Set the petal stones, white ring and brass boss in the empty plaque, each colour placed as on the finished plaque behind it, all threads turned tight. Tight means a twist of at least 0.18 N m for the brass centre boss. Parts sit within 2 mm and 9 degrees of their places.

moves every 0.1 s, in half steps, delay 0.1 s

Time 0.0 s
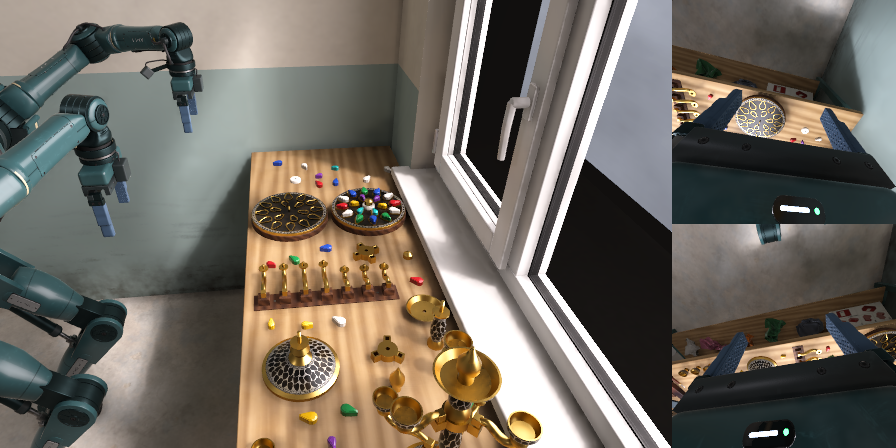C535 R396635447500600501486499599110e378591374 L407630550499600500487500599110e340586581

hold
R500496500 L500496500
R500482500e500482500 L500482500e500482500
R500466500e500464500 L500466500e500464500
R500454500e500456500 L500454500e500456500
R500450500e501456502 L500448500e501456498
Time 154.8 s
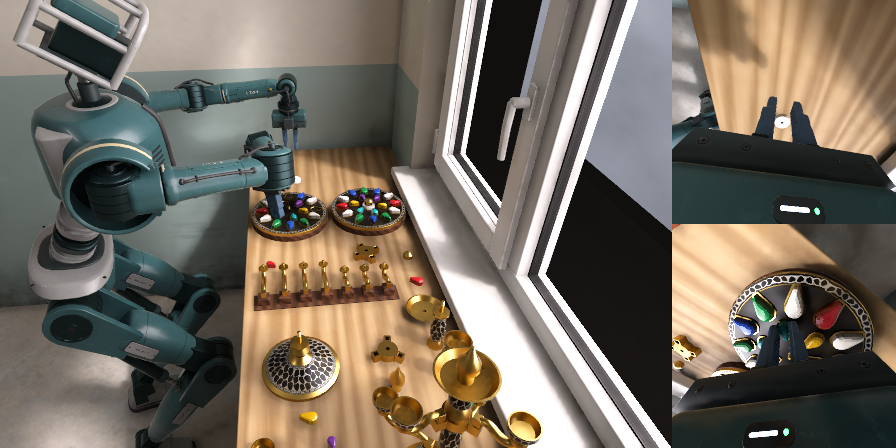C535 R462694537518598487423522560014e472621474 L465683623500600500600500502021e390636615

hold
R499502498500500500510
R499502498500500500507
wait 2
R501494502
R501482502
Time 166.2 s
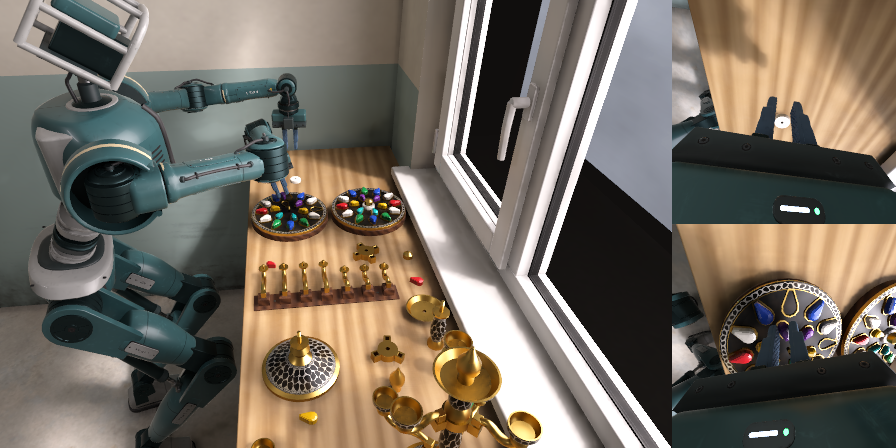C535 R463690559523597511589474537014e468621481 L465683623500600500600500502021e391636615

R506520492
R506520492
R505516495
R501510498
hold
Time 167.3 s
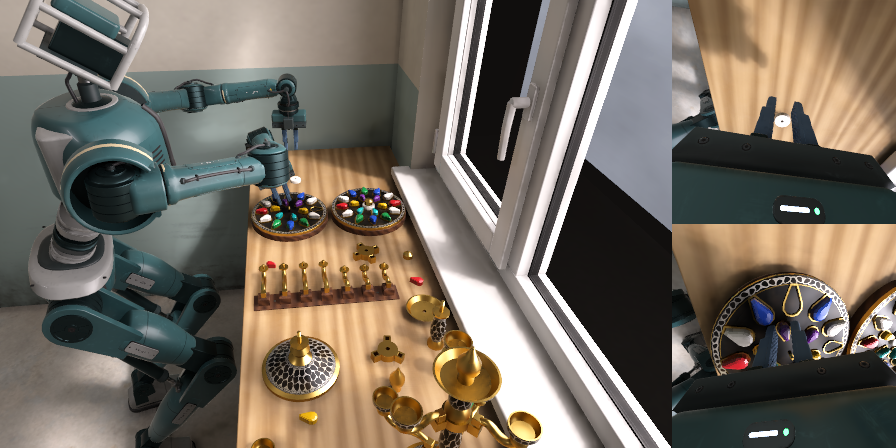C535 R465695557523597511589474537022e469623479 L465683621500600500600500502032e391636615

R505478495 L511506449500504500500
R514470477 L511514445501506502500
R523468458499504502500 L510524447
R539476433500514506500 L510534454498504501500
R548486414501522510500 L508542462498504501500
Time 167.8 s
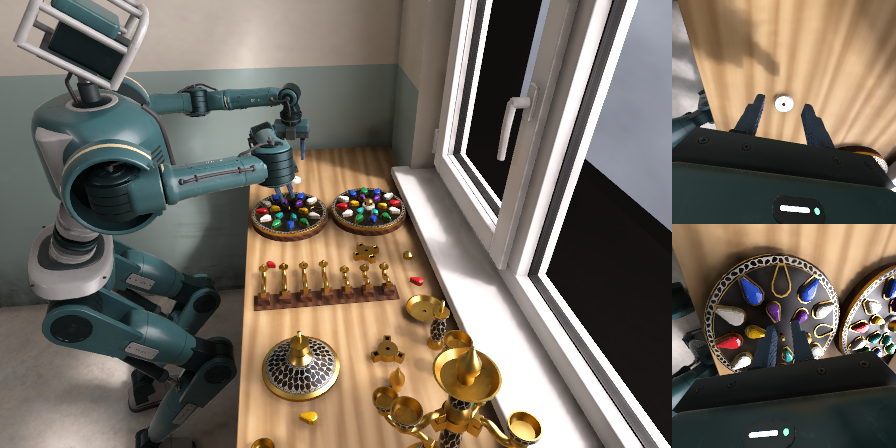C535 R470688548522597510591476533021e474619470 L468688607500600500600500498052e394640612

R554492404500530515500 L505540474500504500500
R556494399500534515500 L503534482
R556494397498534515500 L501524489
R556494397498534515500e511490406 L500514494
R559492394498536515500
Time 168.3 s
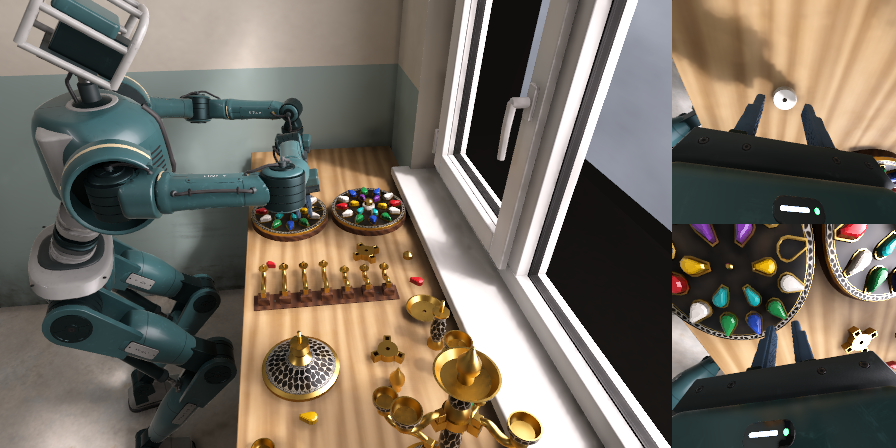C535 R486686520511599505599489503021e480617443 L469697603500600500600500496052e394643610

R558492396496536516500
R553494402496534514500
R548494412494528510500
R539496431495516505500 L500500500
R533496447499508502500
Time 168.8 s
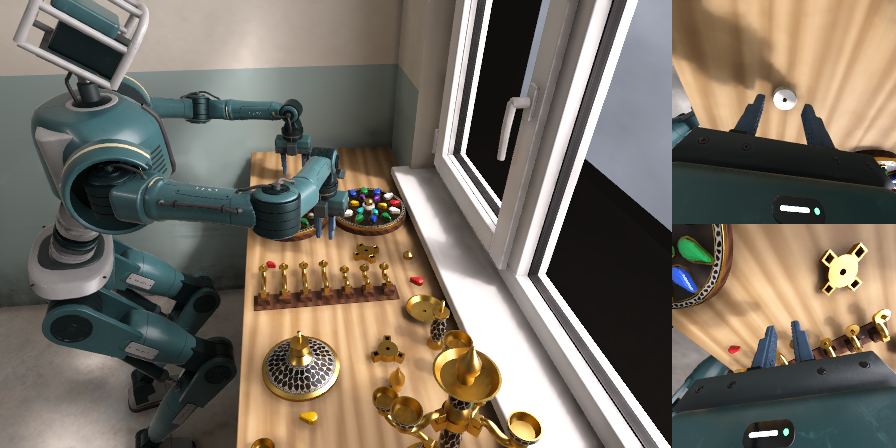C535 R500684495501600500597499476021e478617423 L469697602500600500600500496052e394643610

R523498462
R512498478
R506500490
hold
hold
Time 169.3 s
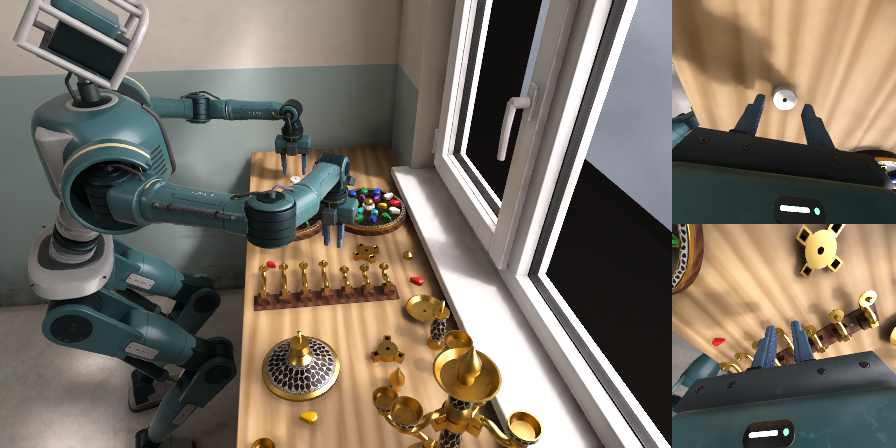C535 R503683489500600500597500475021e477617419 L469697602500600500600500496052e394643610

hold
L502512499
L502522499
L500524500501500502500
L500520500
L502514499
